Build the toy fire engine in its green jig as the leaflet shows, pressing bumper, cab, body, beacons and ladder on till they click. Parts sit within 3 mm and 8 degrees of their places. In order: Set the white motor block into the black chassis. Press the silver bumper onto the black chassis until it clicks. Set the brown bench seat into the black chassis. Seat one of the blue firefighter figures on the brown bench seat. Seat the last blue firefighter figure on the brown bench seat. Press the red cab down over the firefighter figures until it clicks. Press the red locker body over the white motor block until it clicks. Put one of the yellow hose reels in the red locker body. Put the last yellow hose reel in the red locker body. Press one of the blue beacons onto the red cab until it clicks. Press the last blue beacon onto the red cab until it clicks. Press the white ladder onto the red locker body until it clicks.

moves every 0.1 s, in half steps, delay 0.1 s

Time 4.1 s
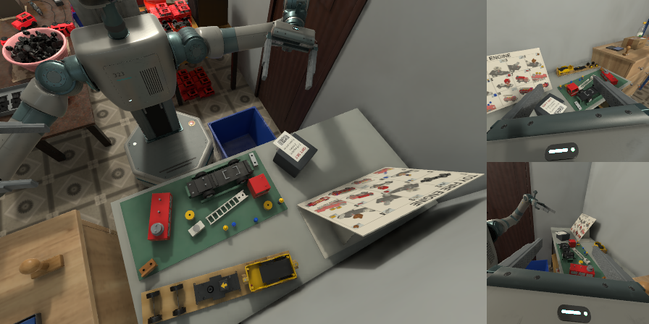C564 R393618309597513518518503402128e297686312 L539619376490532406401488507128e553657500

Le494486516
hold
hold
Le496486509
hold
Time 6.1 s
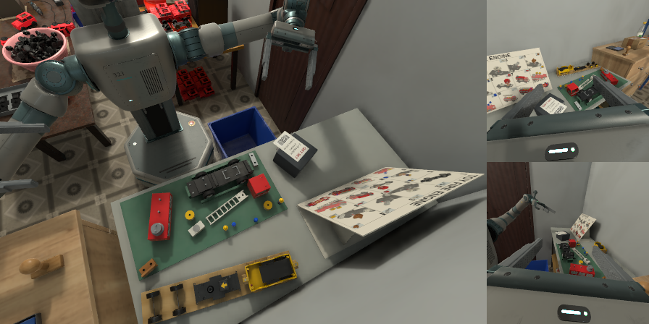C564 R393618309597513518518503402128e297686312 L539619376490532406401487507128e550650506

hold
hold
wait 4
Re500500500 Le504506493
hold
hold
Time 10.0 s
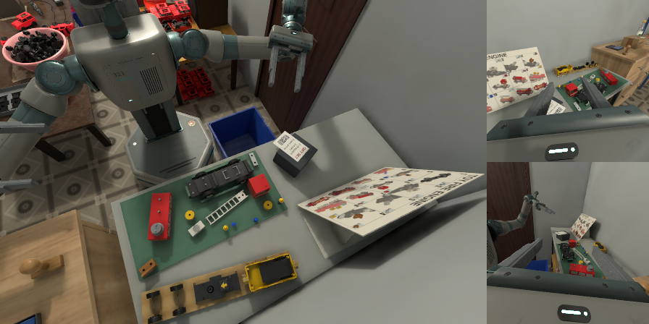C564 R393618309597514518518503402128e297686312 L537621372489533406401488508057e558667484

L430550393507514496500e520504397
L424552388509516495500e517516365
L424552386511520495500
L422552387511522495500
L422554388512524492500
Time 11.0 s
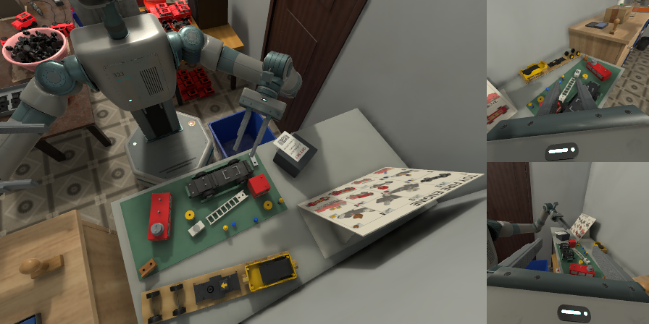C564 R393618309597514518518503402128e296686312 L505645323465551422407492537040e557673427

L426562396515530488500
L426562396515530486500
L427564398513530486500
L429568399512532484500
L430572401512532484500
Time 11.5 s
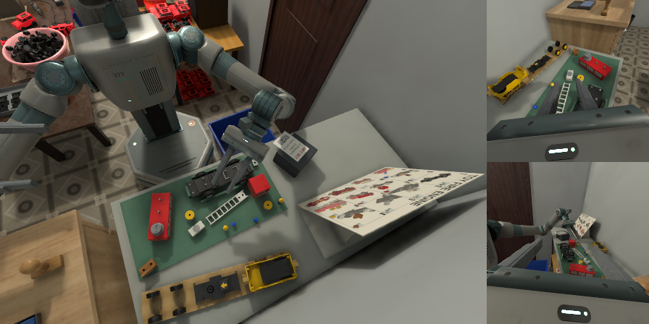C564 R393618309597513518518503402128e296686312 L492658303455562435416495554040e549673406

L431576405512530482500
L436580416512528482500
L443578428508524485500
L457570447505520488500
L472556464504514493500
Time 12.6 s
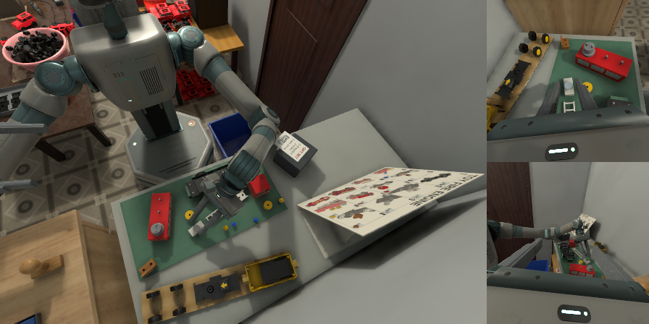C564 R393618309597513518518503402128e296686312 L475680281450574455432499574040e531673381

hold
hold
L502496506
hold
hold
L501496504
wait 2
L495514497499500498500
L492532492
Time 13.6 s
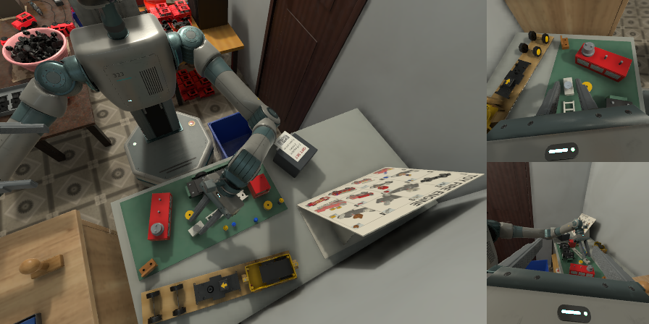C564 R393618309597513518518503402128e296686312 L475680281450574455432499574040e531673382

L487542489
L489538491
L493522496
hold
hold
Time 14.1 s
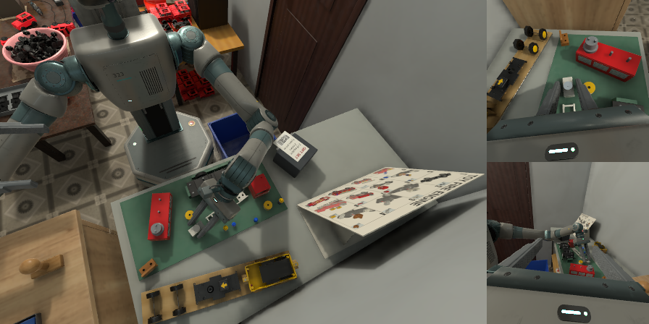C564 R393618308597513518518503402128e296686312 L473687279451574455432500574040e529676381

L501500502
hold
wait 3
Le510486506
Le522464511
L501496502e531444516
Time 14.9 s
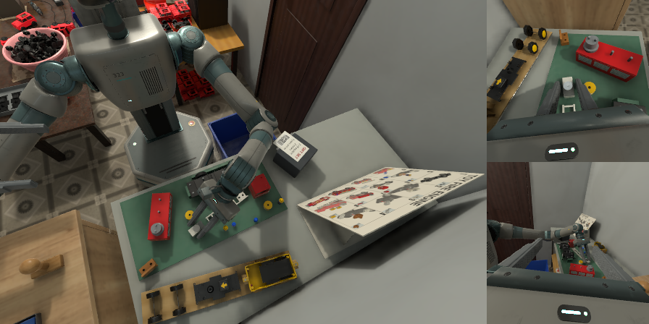C564 R393618308597513518518503402128e296686312 L473687279451574455432500574040e531674382

Le531436516
Le529432517
Le528428517
Le523426515
Le518428514
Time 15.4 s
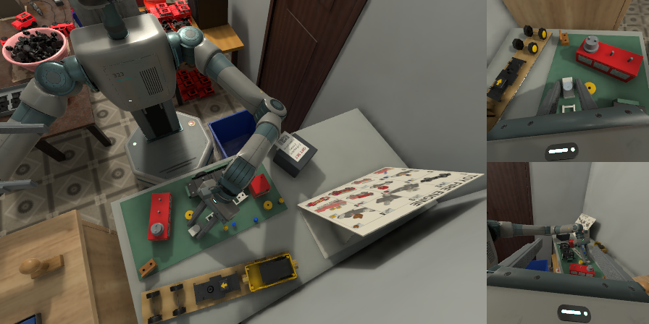C564 R393618309597513518518503402128e296686312 L473687279451574455432500574040e537660385

Le513430511
Le509430512
L501498504e504430507
Le502432506
hold
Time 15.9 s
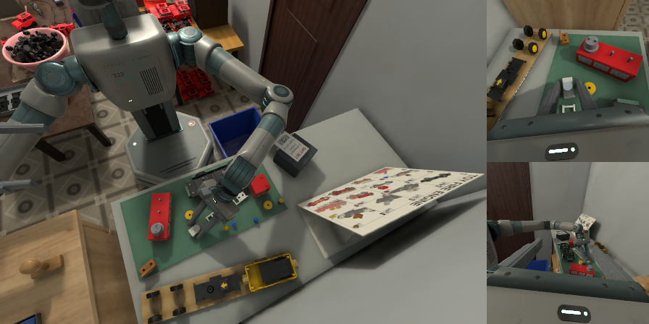C564 R393618309597513518518503402128e296686312 L473687279451574455432500574040e539649387

hold
hold
hold
hold
hold
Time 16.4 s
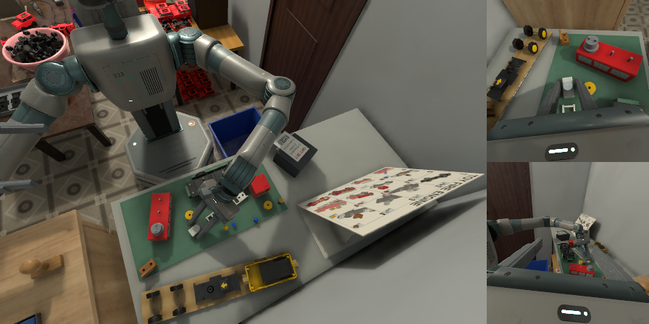C564 R393618308597513518518503402128e296686312 L473687279451574455432500573040e539642388

L501498502498500501460
hold
hold
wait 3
L503492505500502500500
L505472511499504498500
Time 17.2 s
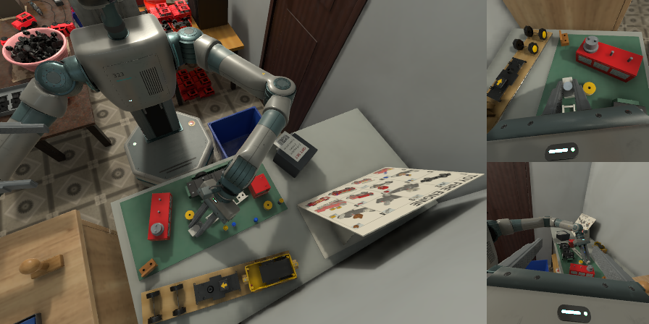C564 R393618308597513518518503402128e296686312 L473687279451574454432500574025e540643388

L513452525499506498500
L527436555498510494500
L543436582498514492500e540468562
L555442603496518493500e551476582
L562454614496518493500e554484591
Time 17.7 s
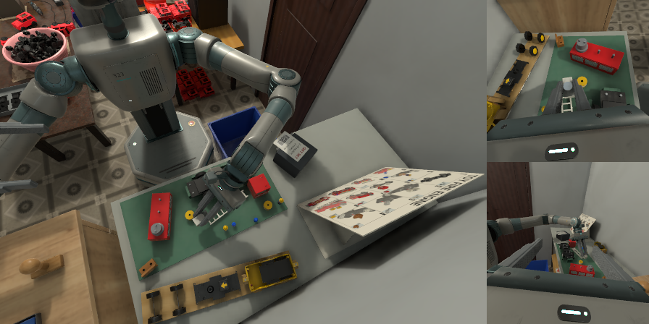C564 R393618309597513518518503402128e296686312 L479676290451575457438504578025e545637397

L563466618496520493500e553496597
L563474620495520491500e550502600
L564482622495520491500e546508601
L563492620495520491500e539508599
L559504610498518492500
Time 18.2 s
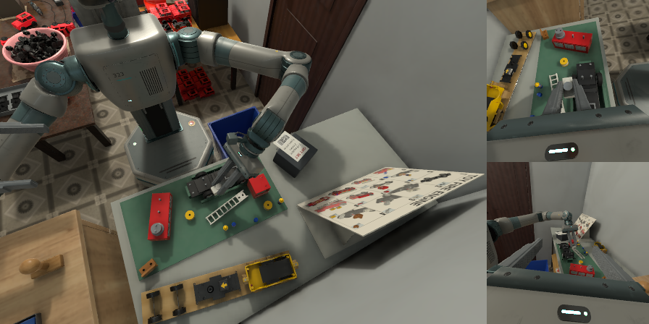C564 R393618309597513518518503402128e296686312 L492671314450577460449511585025e556637419

L548512595498518494500
L535522567498514494500
L522526544499510496500
hold
hold
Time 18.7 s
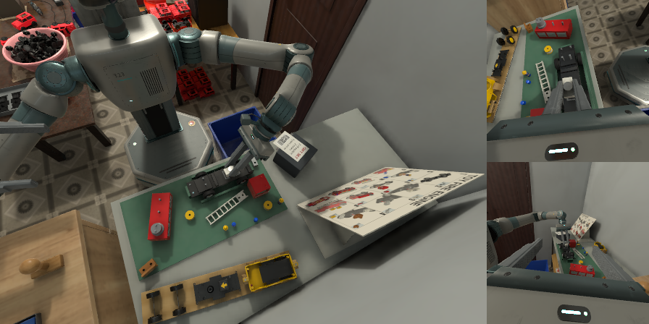C564 R393618309597513518518503402128e296686312 L499675328449578464458514589025e560640431

hold
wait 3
L501502502
L499508502
L499510502
L499510502
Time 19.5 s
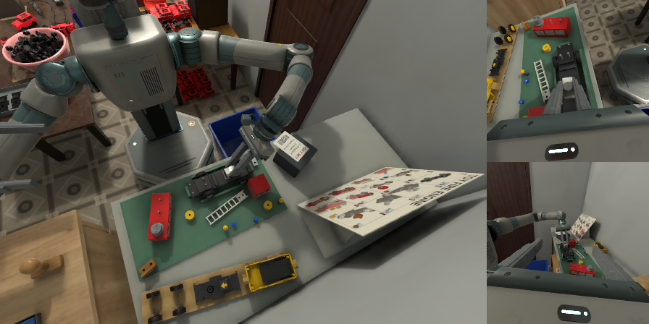C564 R393618309597513518518503402128e296686312 L499676328449578464458514590025e560641431

hold
L495502503
L491498505
L489498505501498504500
L492500502505500509500
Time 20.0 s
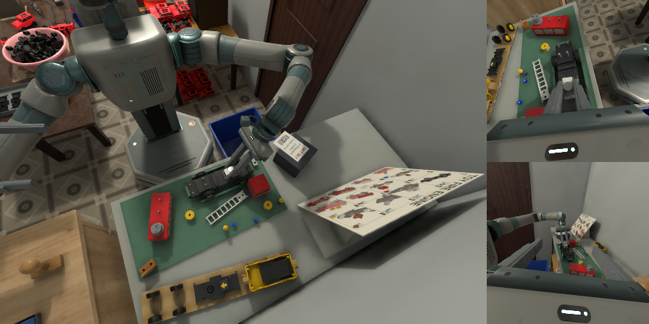C564 R393618309597513518518503402128e296686312 L499677328449578464458514590025e560641432

L499502502510500516500
L501504502515502519500
L502506501515500519500
L502510501
L502510501
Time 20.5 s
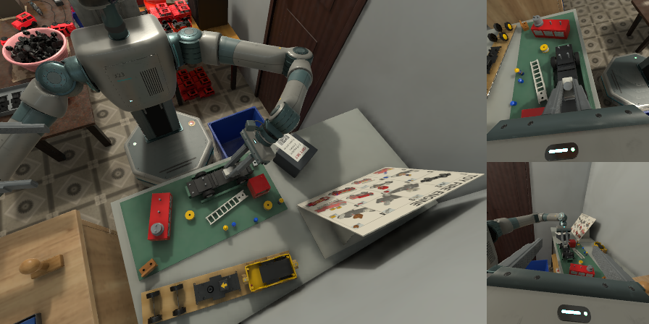C564 R393618308597513518518503402128e296686312 L499678328441575470457502590025e560644429

L502506501
hold
hold
L502504501500500500510
L501502502500500500507
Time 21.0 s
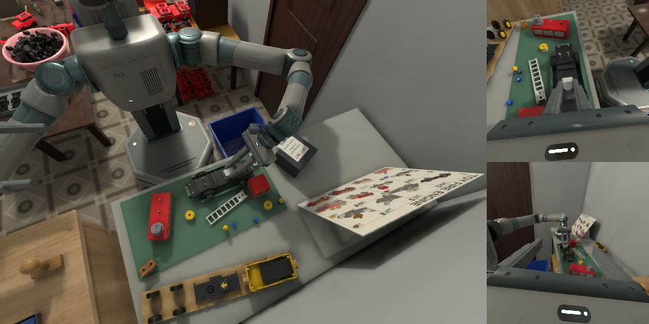C564 R393618309597513518518503402128e296686312 L499679328440574471456500590026e560644429

L501500502
L499494502498500501500
L499490502
L502476506
L509462510499502498500
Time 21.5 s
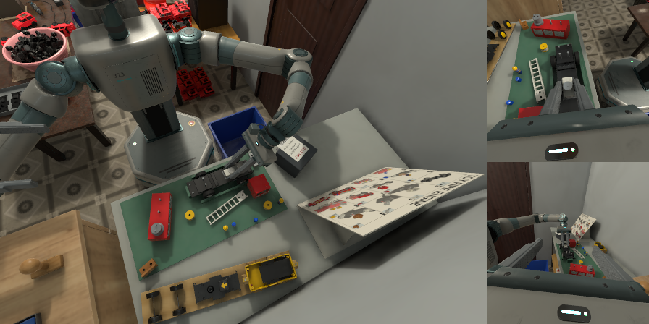C564 R393618309597513518518503402128e296686312 L499678328440574470456501590032e560644429

L533456528502504493500
L559462548504506491500e504472532
L582486565506508490500
L592506571506508490500
L587524568506510490500
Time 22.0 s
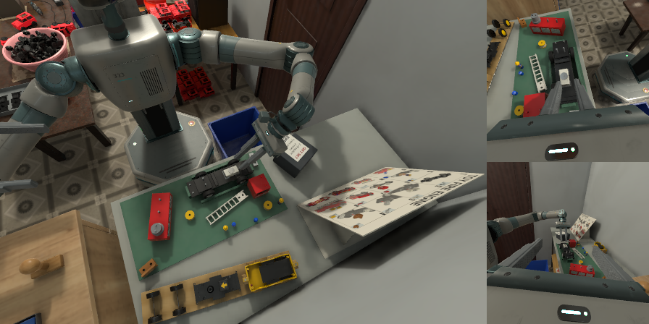C564 R393618309597513518518503402128e296686312 L509673336442577474459501591032e561641434

L576532560506508490500
L556536547504508491500
L539534535
L522524521503504495500
hold
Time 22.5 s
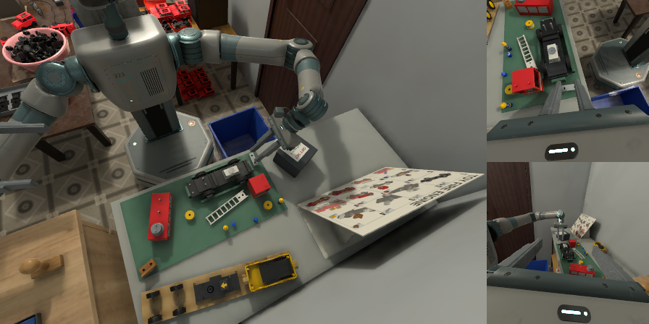C564 R393618309597513518518503402128e296686312 L522680346446581479464500593032e562644444

hold
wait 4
L498498501
L496498501
hold
hold
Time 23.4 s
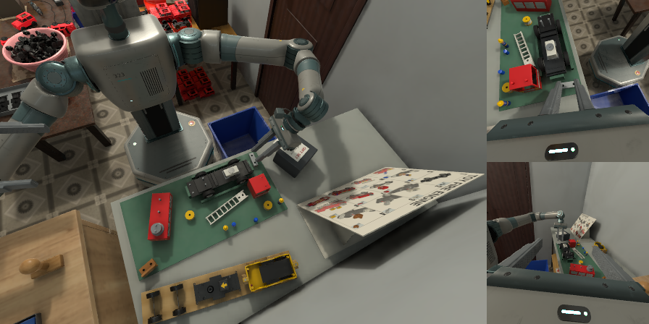C564 R393618309597513518518503402128e296686312 L523681347446582480465500594032e562643443

hold
L501498502498500501534
hold
hold
hold
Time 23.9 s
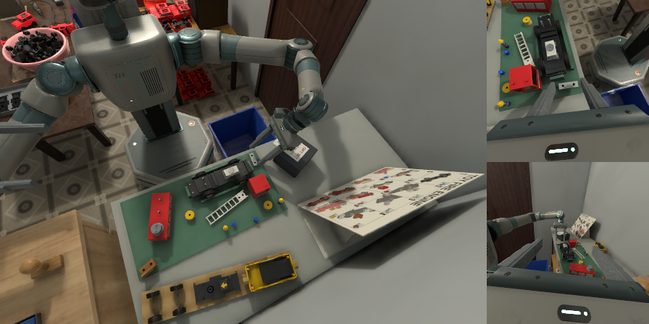C564 R393618309597513518518503402128e296686312 L523680347446582479465500594066e562644444

L498502501
L491516498
L484532496
L482540496
L484536496
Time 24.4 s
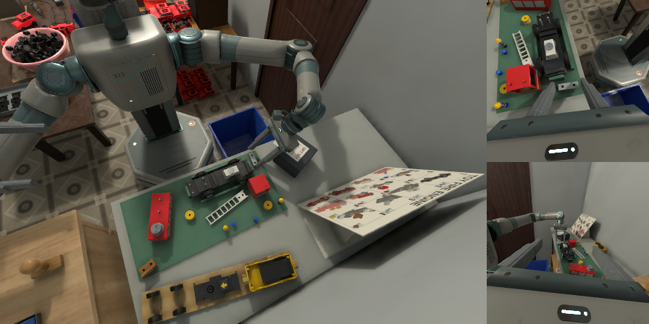C564 R393618309597513518518503402128e296686312 L521684346446582479465500594066e562645444

L491524498
L496512499499500498500
hold
hold
hold
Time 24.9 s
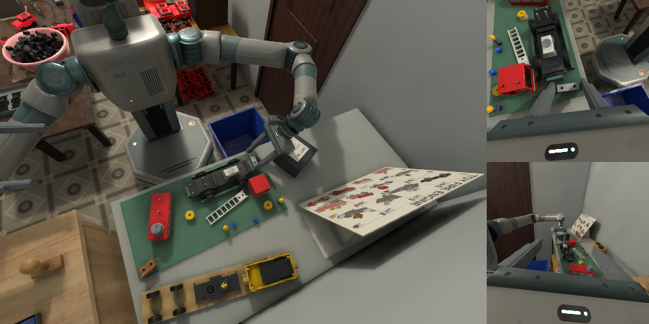C564 R393618309597513518518503402128e296686312 L520688345447582479465501594066e562647443

L499498502500500500460
L499498502500500500460
L499498502500500500460
L499498502500500500490
L499498502500500500490
L501498502500500500490
L500484500e499490498
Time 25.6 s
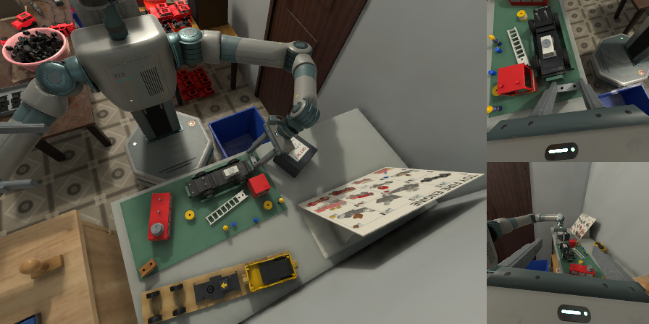C564 R393618309597513518518503402128e296686312 L520688346447582479465501594056e562647443

L498460501e498478494
L481436491500498500500
L453422473
L423420454500496500500
L403430439500496500500
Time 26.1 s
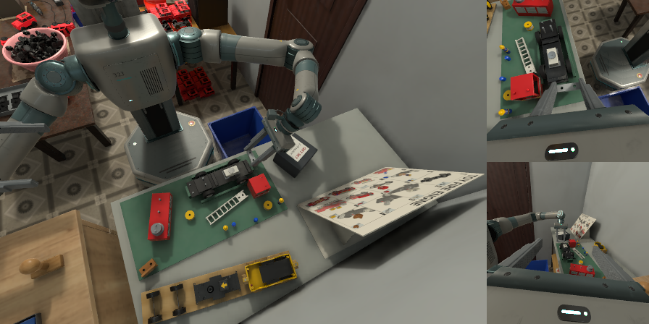C564 R393618309597513518518503402128e296686312 L514677342447582479464500593056e561641438

L389444433498494501500e477462415
L384456430498494501500e472460410
L382466430498494501500
L381476429498494501500
L379488427498494501500
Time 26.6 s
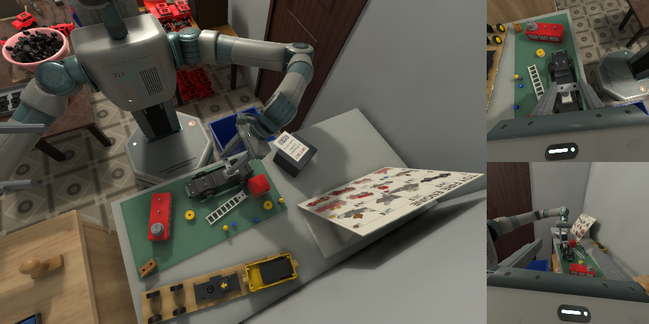C564 R393618309597513518518503402128e296686312 L490668327448582477460501592056e556633420

L379498427499494502500
L387516433499494502500
L401534442e457500418
L426546458500496500500
L454548475
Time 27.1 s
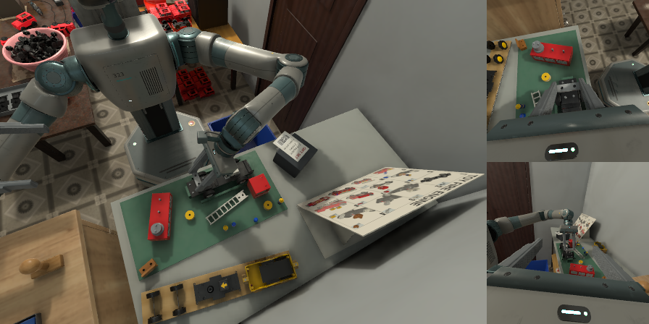C564 R393618308597513518518503402128e296686312 L468672313448582475457500590056e547631402

L478538487
L491522496
L498510501
hold
hold
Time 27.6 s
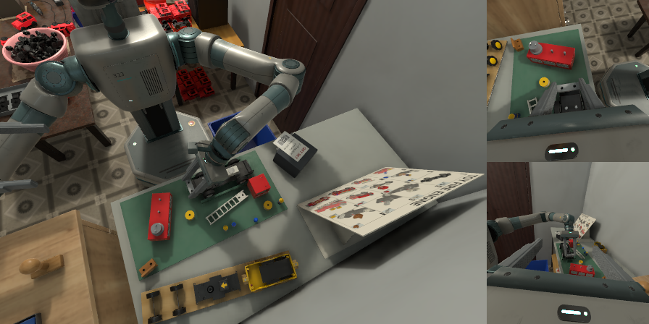C564 R393618309597513518518503402128e296686312 L465677311449582475456500590056e546633399

hold
hold
hold
L503496503
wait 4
L501500502
L501504504
L501508504
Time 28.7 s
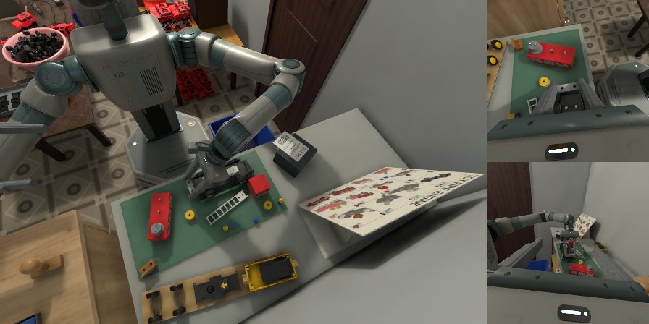C564 R393618309597513518518503402128e296686312 L466677311449582475456500590056e546633399

L501512504
L501512502
L501514502
L501514502
L501514502
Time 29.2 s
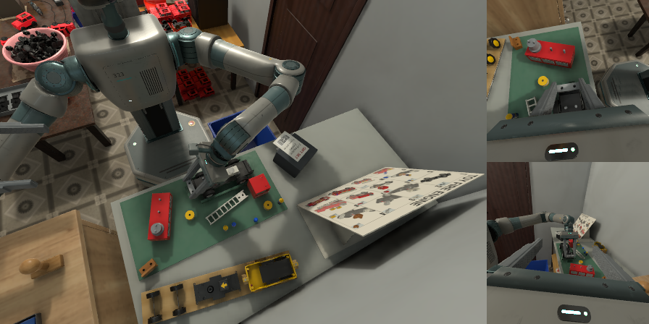C564 R393618309597513518518503402128e296686312 L466680312449582475456500590056e546635399

L501516502
L501520502
L501522502
L501500502500500500500
hold
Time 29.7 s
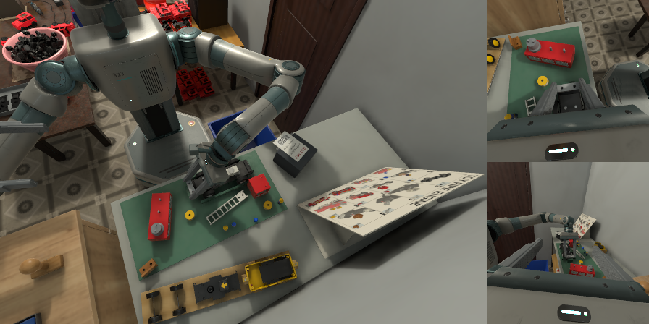C564 R393618309597513518518503402128e296686312 L466680312448582474456501590056e546635400

hold
hold
hold
hold
L501500502500500500510
hold
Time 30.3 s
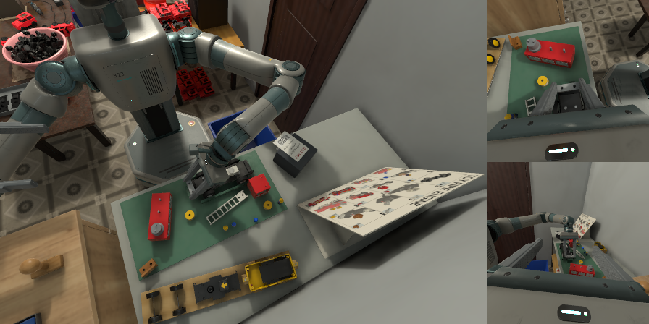C564 R393618309597513518518503402128e296686312 L466680312448582474456501590056e546635400

hold
L501494502
L501474504
L499450498498498501500
L490430472499494502500
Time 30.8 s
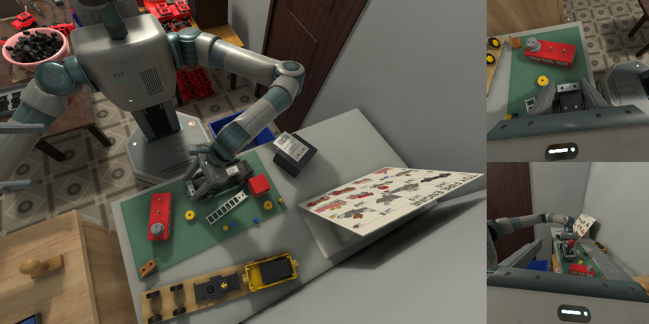C564 R393618308597513518518503402128e296686312 L466678311448582474456501590066e546634400

L479424437497488505500
L466434406496484507500
L461454386494480508500
L458472377494480508500e433488421
L457484373494480508500e429494422
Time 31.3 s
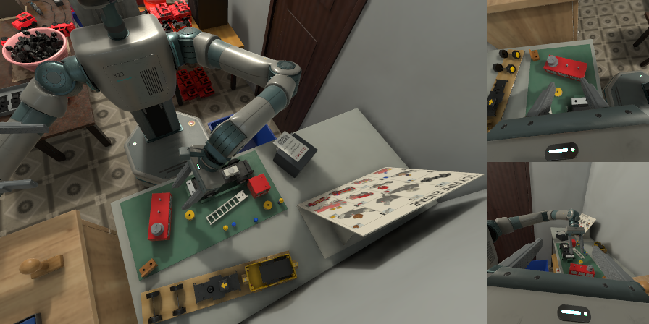C564 R393618308597513518518503402128e296686312 L461666298448580469449500586066e539629391

L455496371494480508500
L453508372492480508500
L453520372492480508500
L453532378492482508500
L455546394493484506500
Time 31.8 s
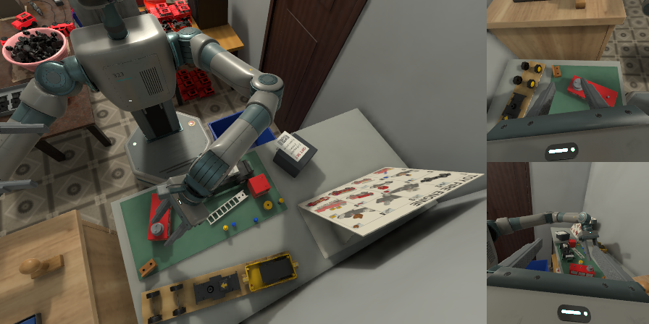C564 R393618308597513518518503402128e296686312 L451667269448575459437500578066e520631371

L458558412493486504500
L467558439
L476554463496494501500
L487534483
hold
